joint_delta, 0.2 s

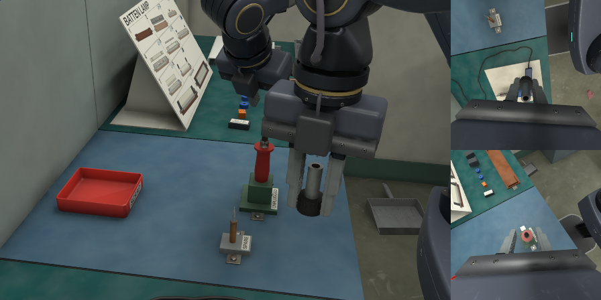R joints -14 38 13 83 -45 102 -29, 450 -190 207, -23 -53 -82, -91 41 0, 40. L joints -43 14 -21 102 -14 73 102, 386 125 233, 0 0 -100, -96 27 0, 25. Torso joints 471. Base. Camera 432 561 524, 10 -87 -48, -99 -13 4

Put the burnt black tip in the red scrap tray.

R508519494524496461521500 L500500500500500500500475 B500500500
